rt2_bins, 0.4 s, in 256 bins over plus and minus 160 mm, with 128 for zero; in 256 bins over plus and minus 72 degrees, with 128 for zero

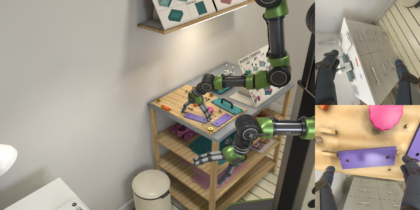R 348 -376 36, -1 0 -100, -78 62 1, 126, tips 0 -85 140, 12 84 141, -12 83 141. L 416 192 158, 76 -7 -65, -64 6 -76, 126, tips 0 75 145, 12 -74 147, -12 -74 147. Base. Camera 657 1027 996, -6 -85 -52, -99 10 -6

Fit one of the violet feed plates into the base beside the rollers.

0 129 128 119 128 128 128 0 128 128 128 128 128 128 128 128 128 128 128 128 128 128 128 0 128 128 128 128 128 128 128 128 128 128 128 128
